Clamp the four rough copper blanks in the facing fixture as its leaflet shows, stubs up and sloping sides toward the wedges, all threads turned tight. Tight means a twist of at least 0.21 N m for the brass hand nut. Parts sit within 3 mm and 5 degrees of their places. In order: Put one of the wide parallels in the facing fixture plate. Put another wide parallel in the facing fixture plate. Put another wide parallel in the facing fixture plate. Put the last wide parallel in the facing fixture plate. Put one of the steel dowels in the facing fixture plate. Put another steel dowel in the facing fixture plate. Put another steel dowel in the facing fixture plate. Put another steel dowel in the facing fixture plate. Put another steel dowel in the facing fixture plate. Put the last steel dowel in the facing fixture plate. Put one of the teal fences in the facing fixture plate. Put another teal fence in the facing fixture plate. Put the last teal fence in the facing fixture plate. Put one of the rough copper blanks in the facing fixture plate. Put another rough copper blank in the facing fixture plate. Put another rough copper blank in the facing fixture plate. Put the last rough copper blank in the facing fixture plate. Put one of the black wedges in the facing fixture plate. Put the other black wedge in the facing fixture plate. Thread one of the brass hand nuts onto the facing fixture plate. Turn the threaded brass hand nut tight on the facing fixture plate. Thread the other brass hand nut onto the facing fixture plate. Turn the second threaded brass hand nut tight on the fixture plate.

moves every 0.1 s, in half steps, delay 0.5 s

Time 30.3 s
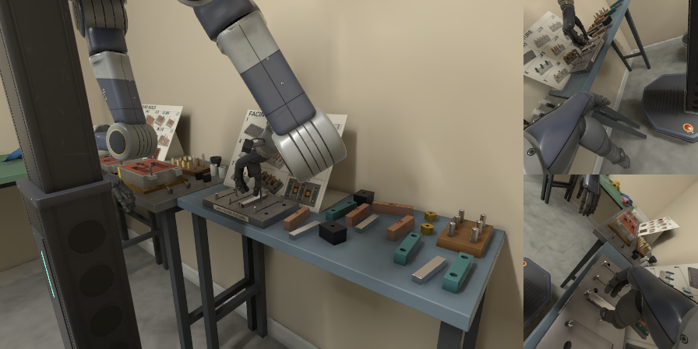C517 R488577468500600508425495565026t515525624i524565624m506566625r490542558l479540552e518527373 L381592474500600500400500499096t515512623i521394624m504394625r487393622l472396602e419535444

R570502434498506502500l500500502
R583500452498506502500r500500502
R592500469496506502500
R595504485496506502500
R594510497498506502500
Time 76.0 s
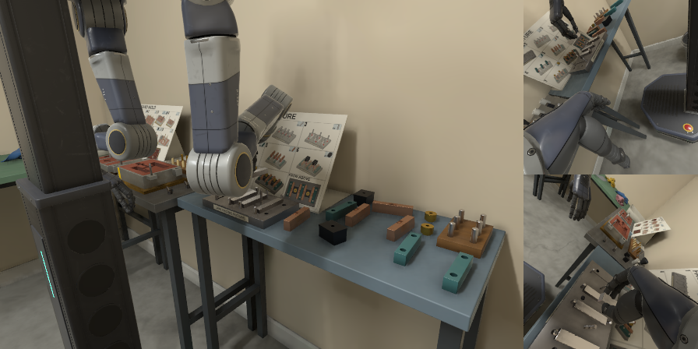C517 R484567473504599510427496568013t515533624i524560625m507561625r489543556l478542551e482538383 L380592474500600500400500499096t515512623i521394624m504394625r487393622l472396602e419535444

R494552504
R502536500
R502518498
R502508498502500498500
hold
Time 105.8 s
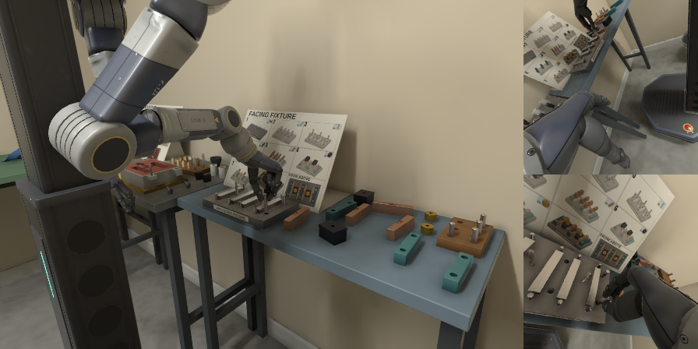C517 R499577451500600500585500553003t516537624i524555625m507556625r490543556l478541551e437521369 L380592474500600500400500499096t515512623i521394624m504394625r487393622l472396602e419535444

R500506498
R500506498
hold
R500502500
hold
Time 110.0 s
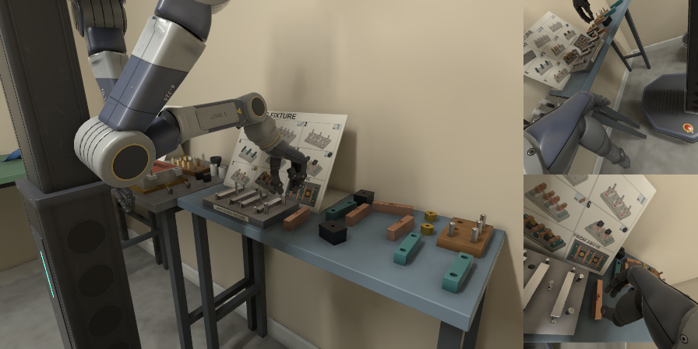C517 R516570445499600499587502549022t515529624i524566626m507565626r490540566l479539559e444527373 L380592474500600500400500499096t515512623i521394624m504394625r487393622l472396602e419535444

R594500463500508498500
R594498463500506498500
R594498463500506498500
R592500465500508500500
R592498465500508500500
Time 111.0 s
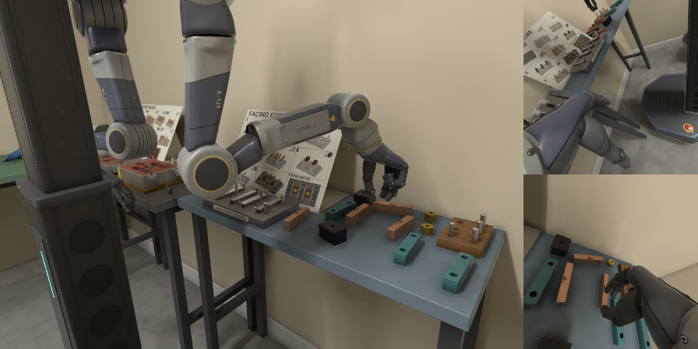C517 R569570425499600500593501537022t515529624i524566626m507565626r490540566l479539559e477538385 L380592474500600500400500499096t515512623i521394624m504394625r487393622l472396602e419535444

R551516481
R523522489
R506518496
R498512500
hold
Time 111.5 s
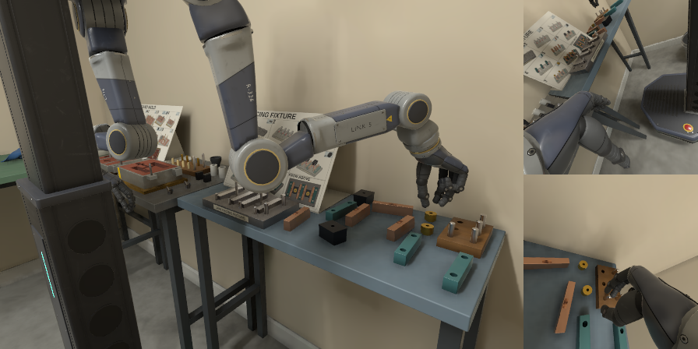C517 R596570416499600500595501531022t515529624i524566626m507565626r490540566l479539559e499536386 L381592474500600500400500499096t515512623i521394624m504394625r487393622l472396602e419535444

hold
R498500500
hold
hold
hold
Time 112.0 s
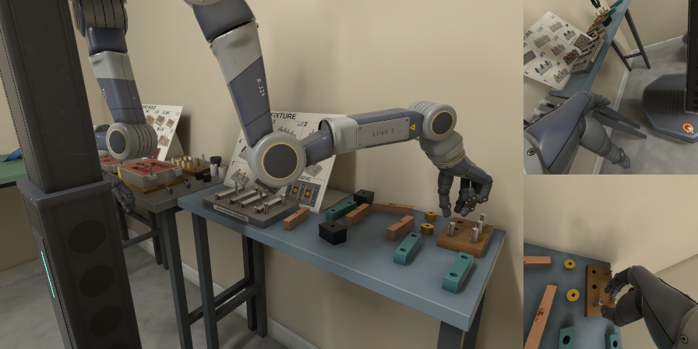C517 R603575413500600500595500530022t515529624i524566626m507565626r490540566l479539559e504534386 L381592474500600500400500499096t515512623i521394624m504394625r487393622l472396602e419535444

hold
hold
R496498500
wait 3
R498508498
R496520498502502500500
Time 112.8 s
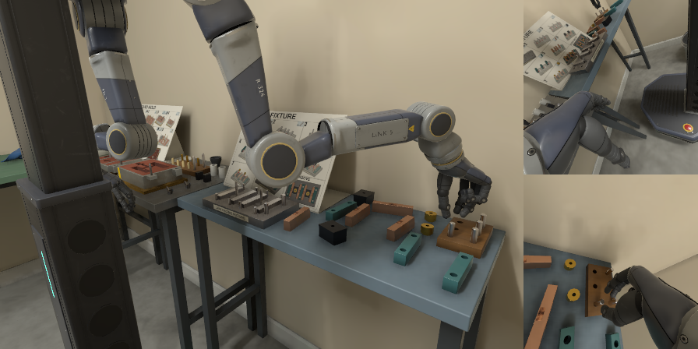C517 R603575413500600500595500530022t515529624i524566626m507565626r490540566l479539559e504534386 L381592474500600500400500499096t515512623i521394624m504394625r487393622l472396602e419535444

R496530498
R498532500
R498524500
R498514500
hold
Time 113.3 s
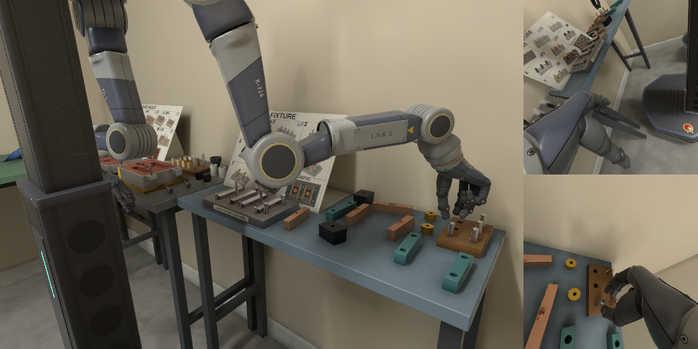C517 R603577413500600500595500530022t515529624i524566626m507565626r490540566l479539559e504534386 L381592474500600500400500499096t515512623i521394624m504394625r487393622l472396602e419535444

hold
hold
Rt500505500i500493500m500494500
hold
Ri500493499m500494499
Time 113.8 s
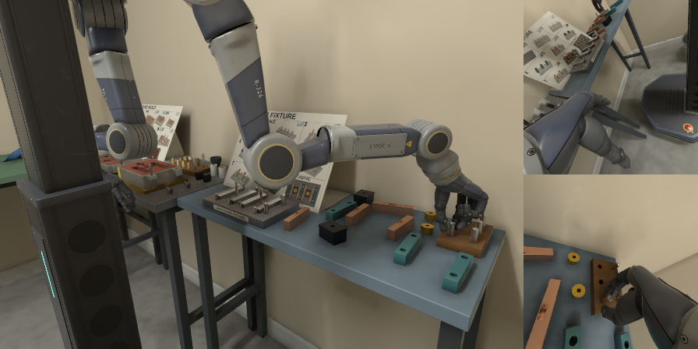C517 R603584413500600500596500529022t515529624i524566626m507565626r490540566l479539559e503535386 L381592474500600500400500499096t515512623i521394624m504394625r487393622l472396602e419535444

Rt500504500i500493499m500494499
Rt500504500i500494500m500495500
Rt499504500i500495500m500495500
R498500498t500502499i500499499m500500499
Rt500506498i499498498m499498498r500500499l500500499
Rt501509497i499497498m499497498r500500497l501500497
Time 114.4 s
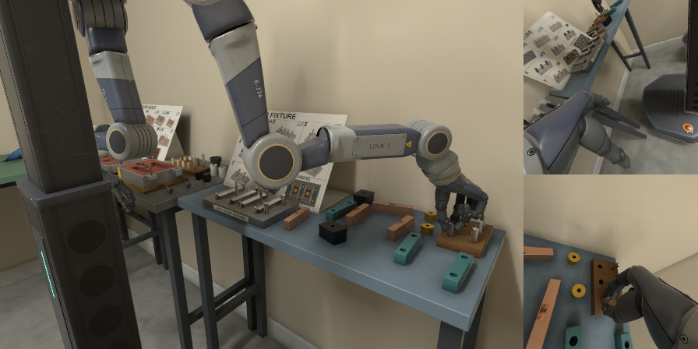C517 R603584413500600500596500529010t516533624i524558625m507559625r490540566l479539559e503535386 L381592474500600500400500499096t515512623i521394624m504394625r487393622l472396602e419535444

hold
Ri499496499r500500497
Rr500500497l501500497
hold
Rr500500497
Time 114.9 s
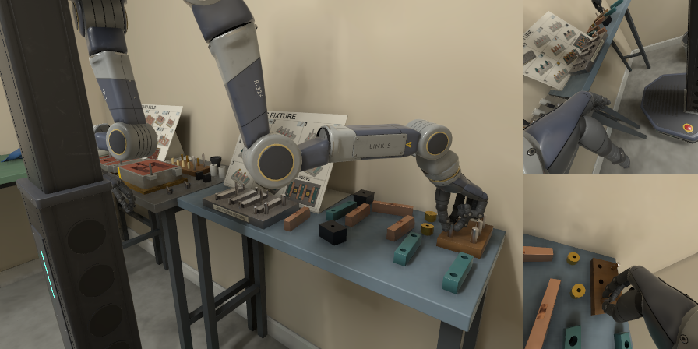C517 R603584413500600500596500529005t515536624i524555625m506556625r490540565l479539559e503535386 L381592474500600500400500499096t515512623i521394624m504394625r487393622l472396602e419535444

Rr500501497l500500498
R498492500
R498482500
R498468500m500496498r499501498l500501499
R498456500
R494442502500498500500
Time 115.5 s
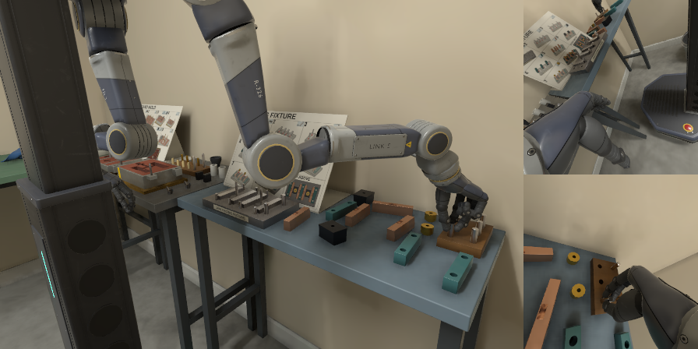C517 R603584413500600500596500529004t515537624i524555625m506556625r490540560l480539554e503535386 L381592474500600500400500499096t515512623i521394624m504394625r487393622l472396602e419535444

R488430507500494500500r500501499l500501499
R469430518500490500500
R444442535500488500500
R425462548500486500500
R417482556500486500500
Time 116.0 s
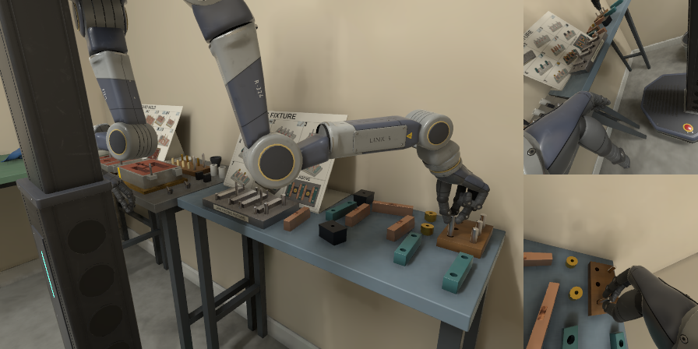C517 R603578413500600501596500529004t515537624i524555625m506556625r490541557l479540552e503535386 L381592474500600500400500499096t515512623i521394624m504394625r487393622l472396602e419535444

R415494557500486502500
R415500557500486502500
R415500555500486500500
R415500555500486500500
R415498555500486500500
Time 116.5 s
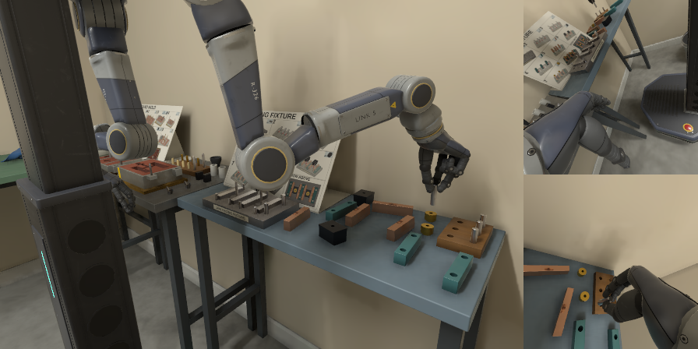C517 R592562420500600501593499538004t515537624i524555625m506556625r490542556l478541551e498536387 L381592474500600500400500499096t515512623i521394624m504394625r487393622l472396602e419535444

R415498555500486502500
R415500555500486502500
R417500556502486500500
R417498556502486500500
R415498555500486500500
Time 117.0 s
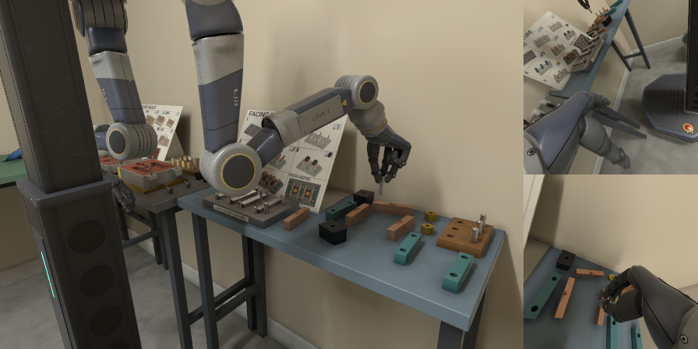C517 R568561436500600500587500550004t515537624i524555625m506556625r490542556l478541551e484538386 L381592474500600500400500499096t515512623i521394624m504394625r487393622l472396602e419535444

R415500555500486502500
R415500555500486502500t500506498i499496498m500497499r500501499l500501500
R415500555500486500500
R417500556500486500500
R417498556502486500500
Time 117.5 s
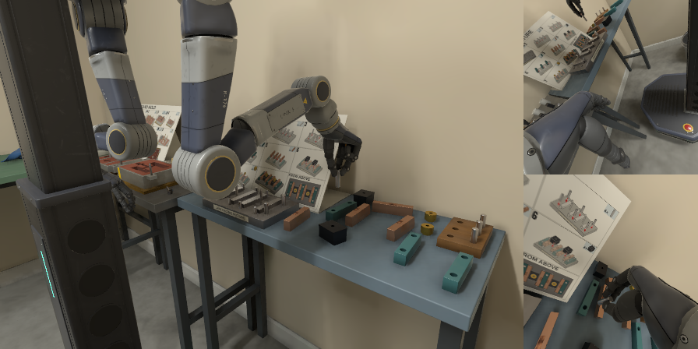C517 R545561452500600500579500561004t515537624i524555625m506556625r490542556l478541551e475538382 L380592474500600500400500499096t515512623i521394624m504394625r487393622l472396602e419535444

R417498556502486502500
R415500555500486502500
R415498553500486500500
R417498554500486500500e558496545
R417500556500486502500e561492557
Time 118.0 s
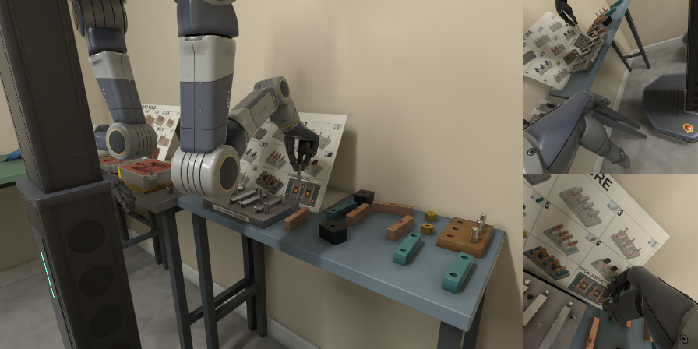C517 R521561468500600500571500571004t515536624i524554625m506556625r490543556l478542551e477538381 L380592474500600500400500499096t515512623i521394624m504394625r487393622l472396602e419535444

R417502556500486502500e553486565
R415502555502484500500e538482572
R423516552502486500500
R432542542502486502500
R450556529502490502500
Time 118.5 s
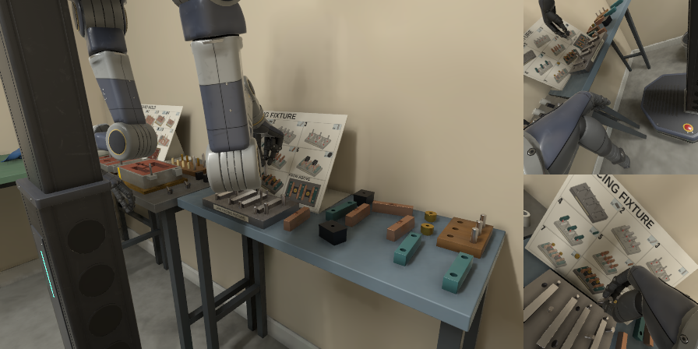C517 R498561484500600500560500580004t515536624i524554625m506556625r490543556l478542551e489538389 L380592474500600500400500499096t515512623i521394624m504394625r487393622l472396602e419535444

R475554513500494500500
R494540502
R500526498
R500514496
hold
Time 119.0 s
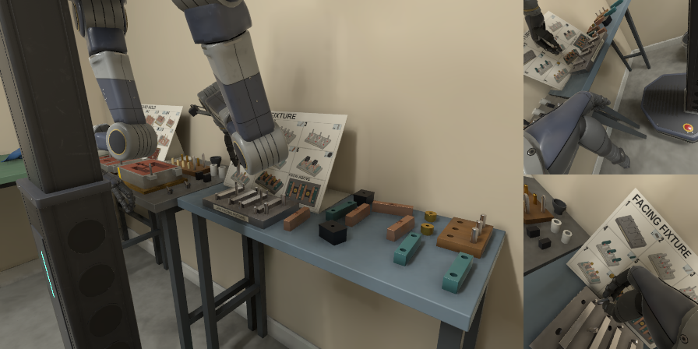C517 R476566499500600500549500587004t515536624i524554625m506556625r490543556l478542551e498533406 L380592474500600500400500499096t515512623i521394624m504394625r487393622l472396602e419535444

R500500498
R500500498
hold
hold
hold
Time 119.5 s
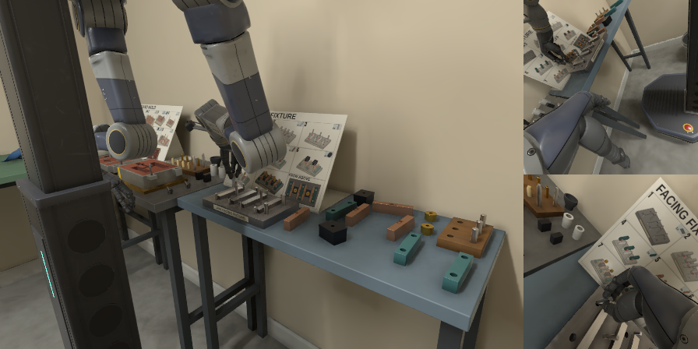C517 R473576501500600500547500588004t515536624i524554625m506556625r490543556l478542551e497533407 L380592474500600500400500499096t515512623i521394624m504394625r487393622l472396602e419535444

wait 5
R500498496t500506498i499496499m500496498
hold
hold
hold
R500504500496500498500
R498506502492500494500
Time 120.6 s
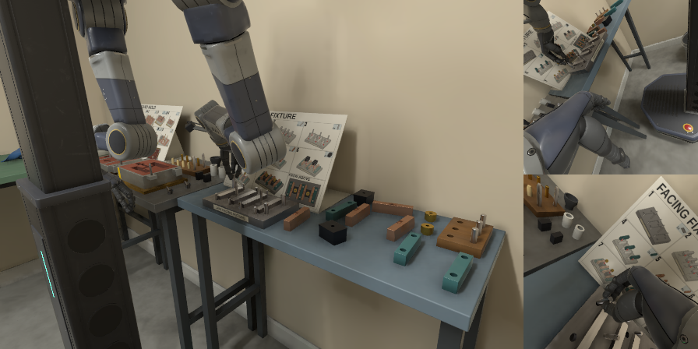C517 R473577501500600500547500588004t515536624i524554625m506556625r490543556l478542551e497534407 L380592474500600500400500499096t515512623i521394624m504394625r487393622l472396602e419535444

R498504502
R498504498
R500504496500500500500
R500504498
R500504498
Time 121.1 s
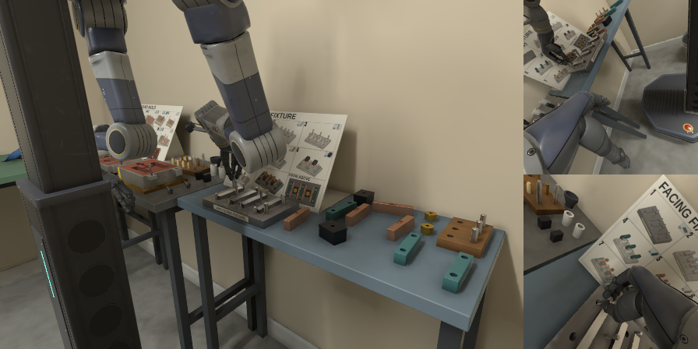C517 R473578501501600498547502588004t515536624i524554625m506555625r490543556l478542551e497533408 L380592474500600500400500499096t515512623i521394624m504394625r487393622l472396602e419535444

R500504498
hold
hold
hold
R500506498
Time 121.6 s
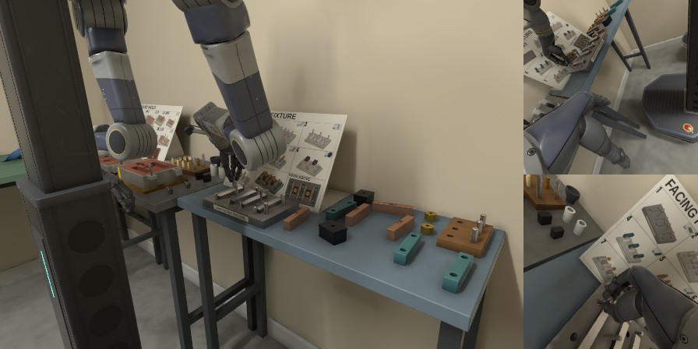C517 R473579501503600496547502588004t515536624i524554625m506555625r490543556l478542551e497533410 L380592474500600500400500499096t515512623i521394624m504394625r487393622l472396602e419535444

R500510498
R500512496
R498512496
R498508498
R498504498
